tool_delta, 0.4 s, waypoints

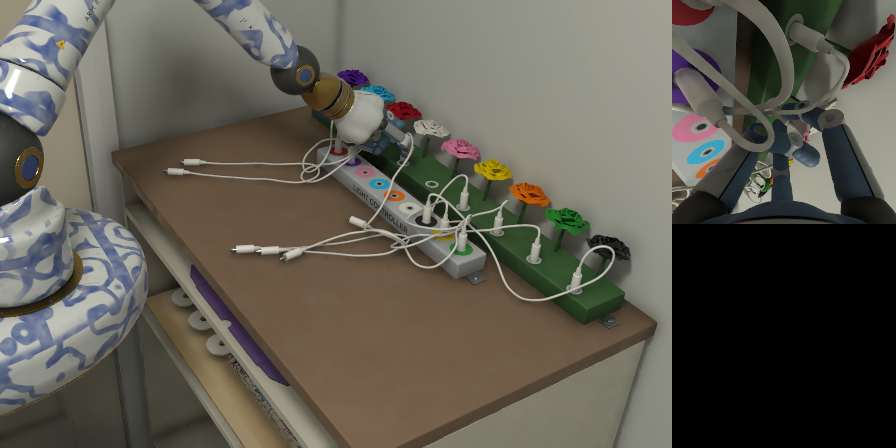R 135 676 1262, 71 65 27, 63 -76 17, 17, tips 0 28 102, 10 -1 143, -11 0 143. Base. Camera 1585, 2 55 83, 100 -4 0

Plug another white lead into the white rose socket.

R500495503500500500497t500500500i482499491m518497490 B500500500
